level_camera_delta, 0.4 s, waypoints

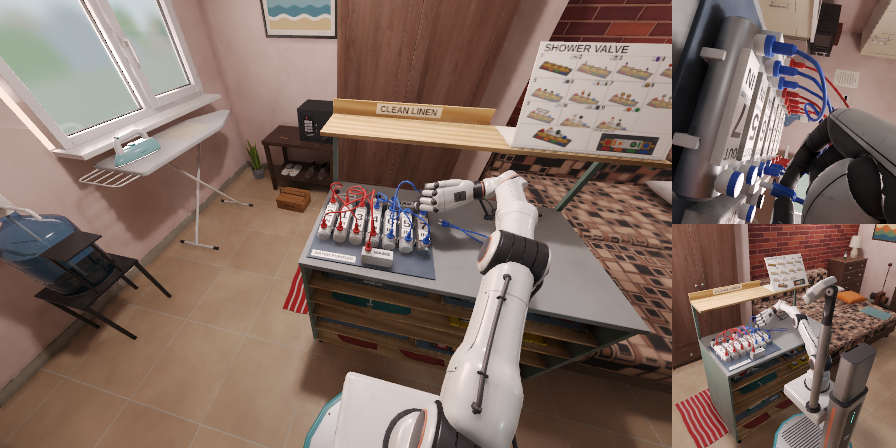R 334 558 725, -52 49 71, -83 -7 -56, 0, tips 24 52 153, 26 80 156, 9 64 89, -14 61 79, -32 59 72. Base. Head 14 43. Camera 1541, 0 69 73, 100 0 0

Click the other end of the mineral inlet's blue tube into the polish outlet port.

R460508510502494502500t505524488i505477486m500500500r500500500l500500500 B500499500
